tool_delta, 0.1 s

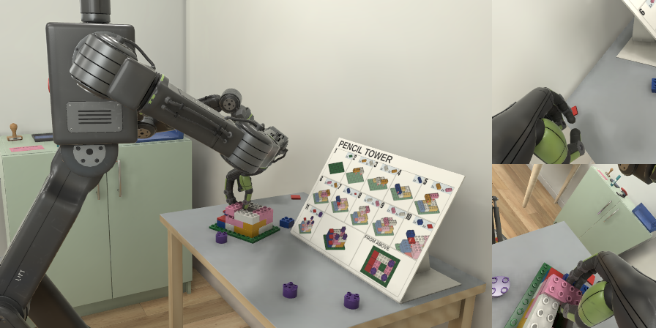R -8 475 1348, 1 100 0, -75 0 66, 25, tips 15 24 124, 24 64 125, 6 65 125, -10 43 56, -22 41 51. L 65 405 1553, 1 100 0, -99 1 -14, 2, tips 18 -35 107, 18 -60 108, 6 -43 74, -10 -40 66, -22 -39 60. Base. Camera 549, 1 26 97, 100 -3 0

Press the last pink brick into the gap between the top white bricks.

R500500501500500500485t504535487i497481493m499483493r500500500l500500500 L500500500500500500499t500500500i500500500m500500500r500500500l500500500 B500500500
